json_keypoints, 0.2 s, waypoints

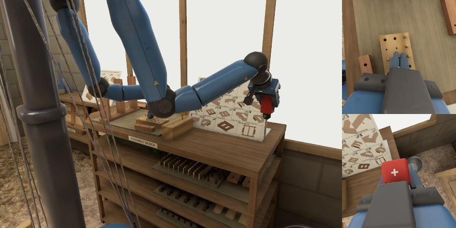R 575 -414 230, 70 6 -71, 8 -100 0, 46. L 467 229 60, 4 64 -77, 100 -7 0, 6. Base. Camera -261 -782 455, 63 72 -30, 74 -67 -3
{"right": {"points": [490.4, -420.9, 315.3, 572.5, -381.1, 230.5, 577.6, -447.1, 230.3]}, "left": {"points": [462.4, 152.0, 152.5, 480.4, 227.7, 60.3, 454.3, 229.5, 60.3]}, "base": [0.0, 0.0, 0.000]}

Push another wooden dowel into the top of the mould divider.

{"right": {"points": [489.1, -420.9, 316.8, 571.5, -386.0, 232.0, 575.9, -442.4, 231.9]}, "left": {"points": [463.8, 152.4, 170.9, 478.0, 228.9, 79.0, 458.1, 230.0, 79.0]}, "base": [0.0, 0.6, 0.000]}
